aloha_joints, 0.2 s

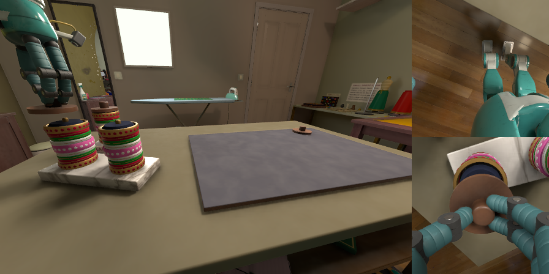R joints 115 19 -67 46 -89 98 18, 585 44 176, -1 3 -100, -83 -56 -1, 12, tips 0 -15 144, 12 14 146, -12 15 146. L joints 105 68 -37 124 -57 115 0, 328 179 304, 0 0 -100, 0 -100 0, 126, tips 0 75 145, 12 -74 147, -12 -74 147. Torso joints 436. Base. Head -34 20. Camera 181 -52 194, 78 -53 -34, -56 -83 0
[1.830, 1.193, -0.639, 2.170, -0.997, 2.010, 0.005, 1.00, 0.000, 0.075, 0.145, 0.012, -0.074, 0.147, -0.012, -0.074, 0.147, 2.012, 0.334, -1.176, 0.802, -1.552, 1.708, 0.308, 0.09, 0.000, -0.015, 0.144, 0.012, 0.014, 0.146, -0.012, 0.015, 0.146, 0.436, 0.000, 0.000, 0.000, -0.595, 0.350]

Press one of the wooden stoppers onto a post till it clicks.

[1.830, 1.194, -0.638, 2.170, -0.997, 2.010, 0.005, 1.00, 0.000, 0.075, 0.145, 0.012, -0.074, 0.147, -0.012, -0.074, 0.147, 1.991, 0.341, -1.185, 0.793, -1.562, 1.689, 0.284, 0.00, 0.000, 0.002, 0.136, 0.012, -0.001, 0.140, -0.012, 0.001, 0.141, 0.436, 0.000, 0.000, 0.000, -0.592, 0.349]
